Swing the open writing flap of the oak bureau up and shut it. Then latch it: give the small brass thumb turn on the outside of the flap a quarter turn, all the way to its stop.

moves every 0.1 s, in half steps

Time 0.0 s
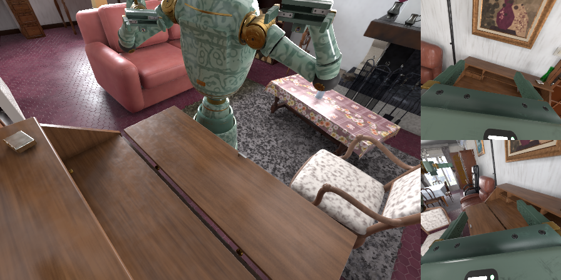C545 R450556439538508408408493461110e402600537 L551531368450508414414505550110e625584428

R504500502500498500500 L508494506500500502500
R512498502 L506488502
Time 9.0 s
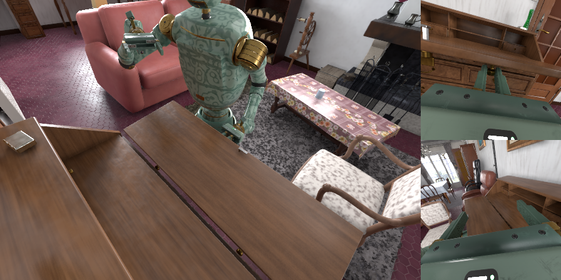C545 R448577436543510410410496456110e398621531 L522659406429491430430500571018e587636512

L490378494479500521500
L484380489479502521500
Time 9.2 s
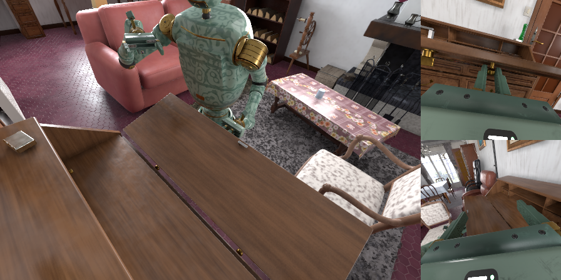C545 R448577436543510410410496456110e398621531 L520646404430482431429500571018e587635512

L477386483479502521500
L473390477481500519500
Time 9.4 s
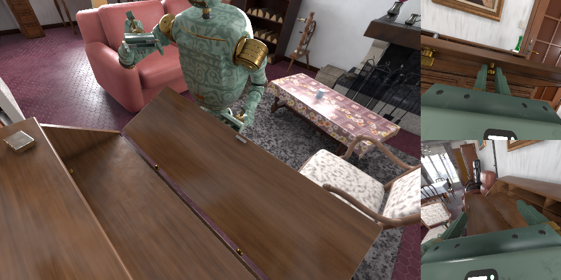C545 R448577436543510410410496456110e398621532 L517634401432473432430499571018e587637511

L467394471483500515500
L461400467486500514500
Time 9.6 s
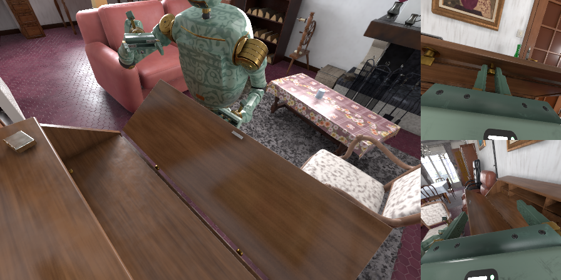C545 R448577436543510410410496456110e398621532 L513623397433468433429499571018e587641505

L457408463486502514500
L451414458486502512500
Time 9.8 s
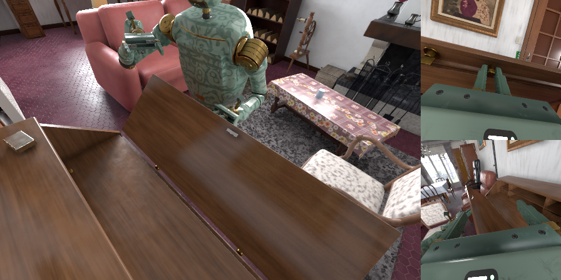C545 R448577436543510410410496457110e398621532 L508614391434463434430499571018e587646496

L446418452488500510500
L442424448
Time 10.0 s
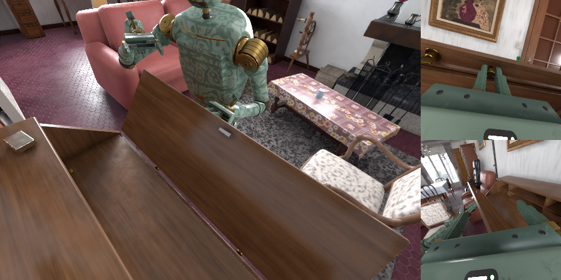C545 R448577436543510410410496457110e398621532 L502606385436460434429498570018e588651481

L438432444e461522289
L434440440e436506306
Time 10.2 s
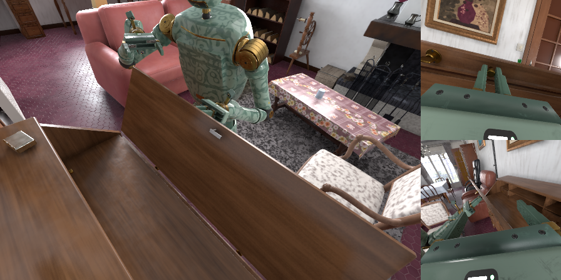C545 R448577436543510410410496457110e398621532 L494600378436460435429498571018e588652462

L430448438496502500500e426490321
L428456434498502498500e421476335
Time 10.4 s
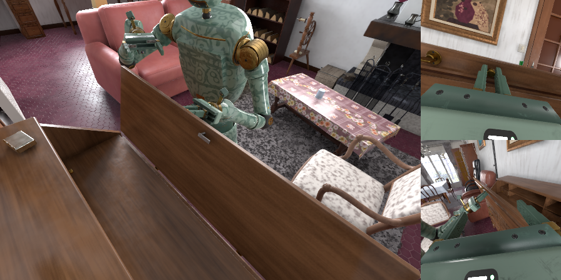C545 R448577436543510410410496457110e398621532 L487595370436460435429498571018e584651446

L426464429502502494500e415466355
L422472427504500492500e410458371
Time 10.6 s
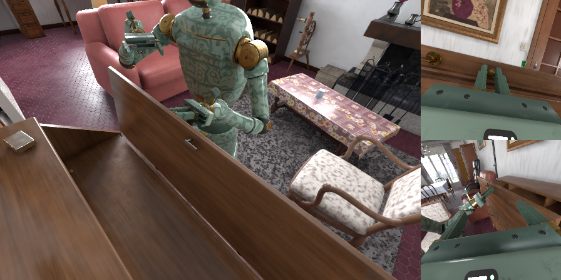C545 R448577436543510410410496457110e398621532 L479593362434464434429499571018e578648432

L422482425506500490500e408454389
L424490427508502488500e407450405
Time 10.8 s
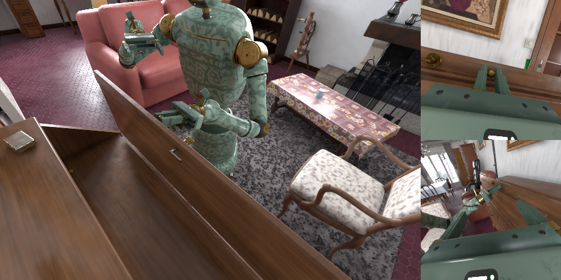C545 R448577436543510410410496457110e398621532 L470592354433469433429499571017e572643422

L422496431510502488500e409446417
L422500435512502486500
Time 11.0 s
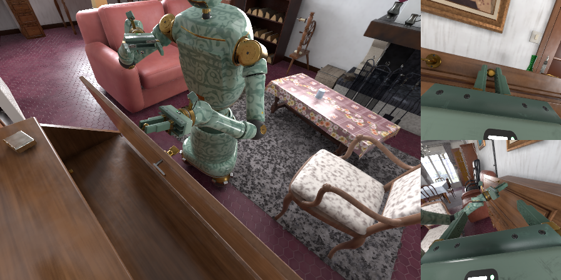C545 R448577436543510410410496457110e398621532 L462593345431477431430499571017e566638413

L422506441512504486500
L422510449512504486500
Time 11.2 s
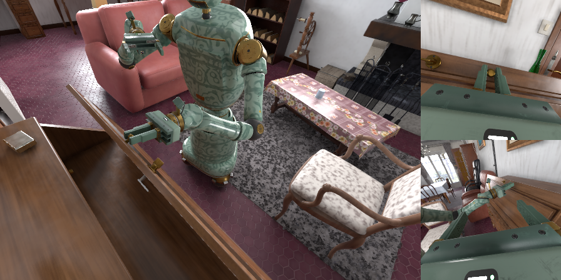C545 R448577436543510410410496457110e398621532 L453597337430486430430499571017e561632407

L423512461514506486500
L423512473514508486500
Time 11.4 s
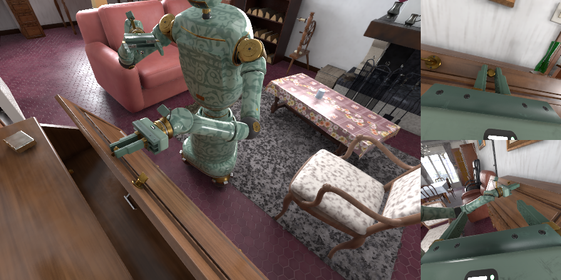C545 R448577435543510410410496457110e398621532 L446602330429497430430499571017e555625402

L430506490510510490500
L436498508506512494500
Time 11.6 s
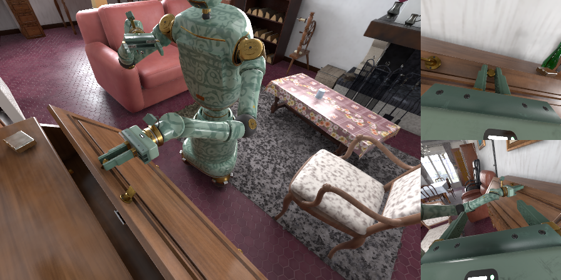C545 R448577435543510410410496457110e398621532 L441607324429506430430499571017e550620398

L441488524504514496500
L445478538502514498500e412458499
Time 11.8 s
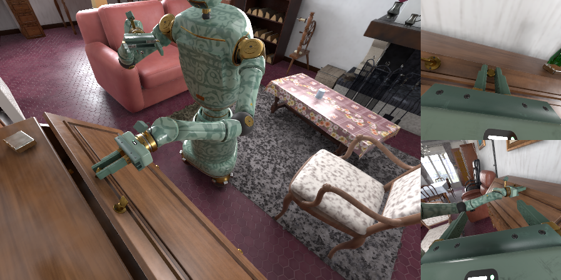C545 R448577435543510410410496457110e398621532 L437612321429513430430499571017e546616397

L446470550500516502500e416464505
L448464558498516506500e422462505
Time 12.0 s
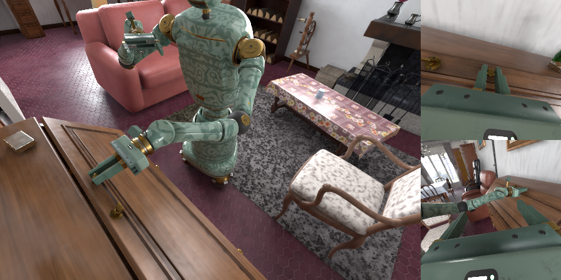C545 R448577435543510410410496457110e398621532 L435614319430517431430500571017e543614397

L448458564498518506500
L448456570498520506500
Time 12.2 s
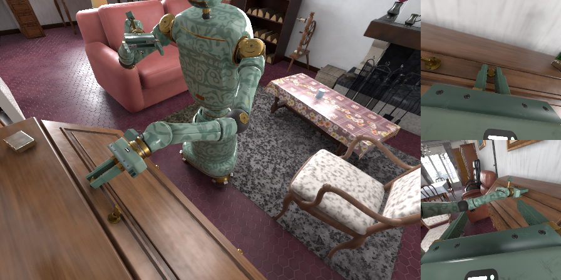C545 R448577436543510410410496456110e398621532 L434617318430520431430499571017e541612396

L447452576496520508500
L451446580494520510500
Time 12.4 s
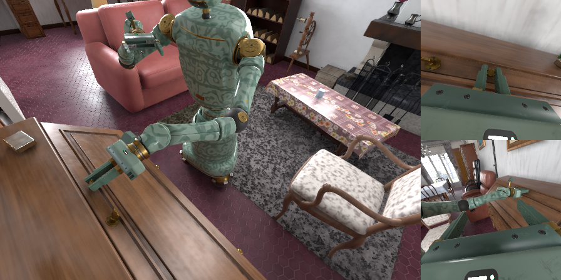C545 R448577436543510410410496456110e398621532 L433618317430521431430499571017e540611396

L453442584494520510500
hold
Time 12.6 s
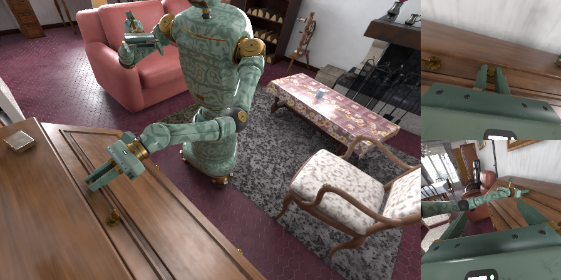C545 R448577436543510410410496456110e398621532 L433618317431521431430499571017e540611396

L453440584
hold
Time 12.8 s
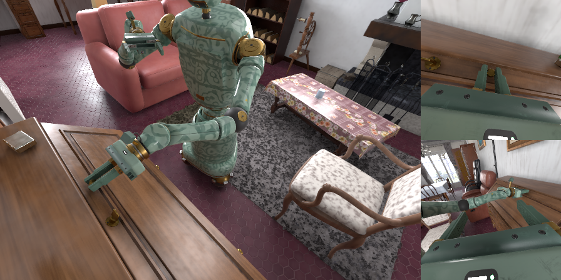C545 R448577436543510410410496456110e398621532 L433618317431522431430499571017e540610396

hold
L451442584
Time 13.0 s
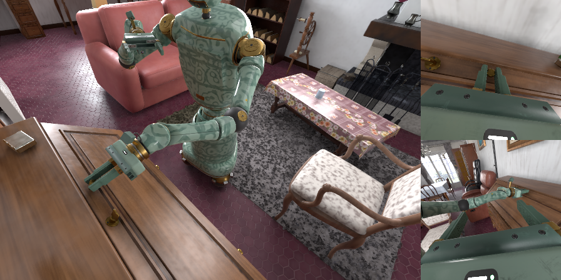C545 R448577436543510410410496456110e398621532 L433618317431522431430499571017e540610396

L449444584494522510500
L447446584
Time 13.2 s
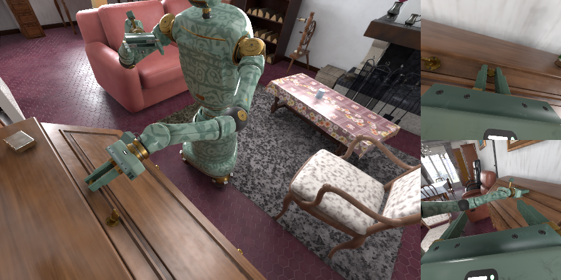C545 R448576436543510410410495456110e398621532 L433618317430522432430499571017e539610396

L447448584496522508500
hold
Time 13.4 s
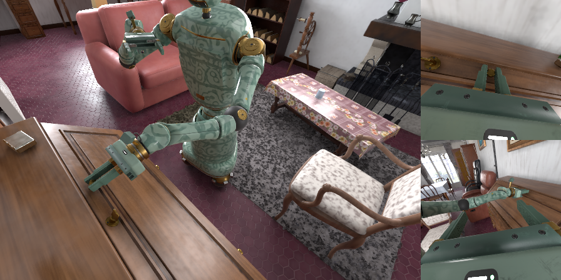C545 R448576437543510410410495456110e398621532 L433618317430522432430499571017e539610396

L445448586
hold
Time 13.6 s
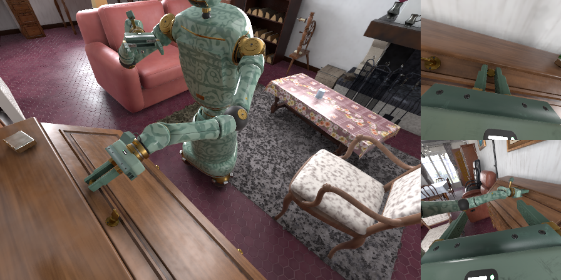C545 R448576437543510410410495456110e398621532 L433618317430522432430499571017e539609396

R504498498
L445448586494522510529
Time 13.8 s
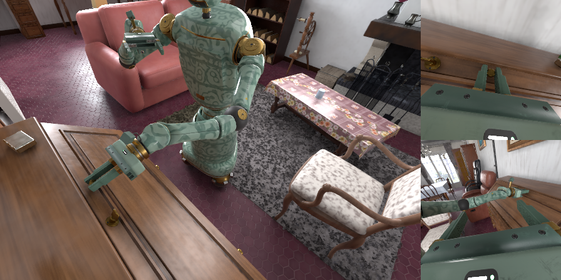C545 R448576437543510410410495456110e398621532 L433618317431522432430499571020e539609396

L443452588
hold
